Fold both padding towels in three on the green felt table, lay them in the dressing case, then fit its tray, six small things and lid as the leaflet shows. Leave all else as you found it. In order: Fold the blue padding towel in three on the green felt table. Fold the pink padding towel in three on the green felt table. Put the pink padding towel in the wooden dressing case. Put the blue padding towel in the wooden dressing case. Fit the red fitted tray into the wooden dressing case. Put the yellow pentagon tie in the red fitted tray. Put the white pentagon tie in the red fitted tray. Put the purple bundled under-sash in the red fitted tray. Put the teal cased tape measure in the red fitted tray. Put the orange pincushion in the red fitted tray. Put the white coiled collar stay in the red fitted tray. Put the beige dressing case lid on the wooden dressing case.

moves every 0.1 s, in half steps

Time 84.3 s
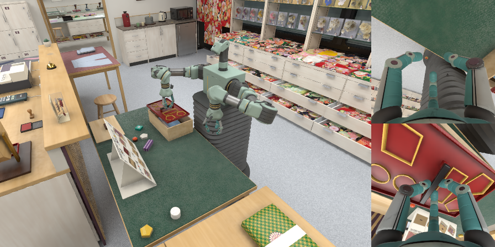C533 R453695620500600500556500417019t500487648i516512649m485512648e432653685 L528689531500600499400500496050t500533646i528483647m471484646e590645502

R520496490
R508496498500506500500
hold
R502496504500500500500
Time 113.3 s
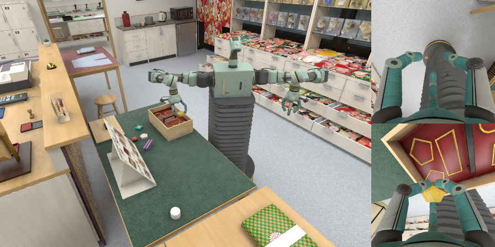C533 R471699600510599493536503593038t500486647i512506648m454526647e429653663 L656689576501600500454500411050t500533646i528483647m471484646e712646615

R513506496499454498500
R515508495499456498500
R514510493497458499500
R512520496497468499500
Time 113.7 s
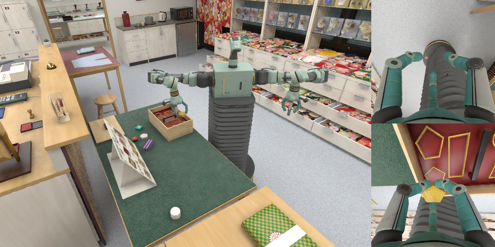C533 R474701599513599496509503600038t500486647i512506648m454526647e428653659 L656689576501600500454500411050t500533646i528483647m471484646e712646615

R506526499500478500500
R503522501500488500500
hold
R501500502
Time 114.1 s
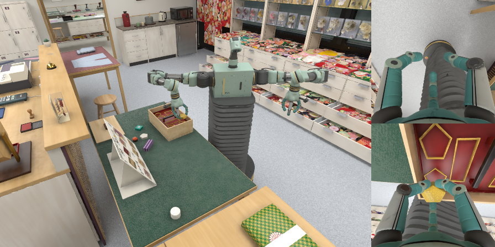C533 R474705599513599497498503600038t500486647i512506648m454526647e428653659 L656689576501600500454500411050t500533646i528483647m471484646e712646615

hold
hold
R500520504500502500500
R498544505
R498556505500502500500
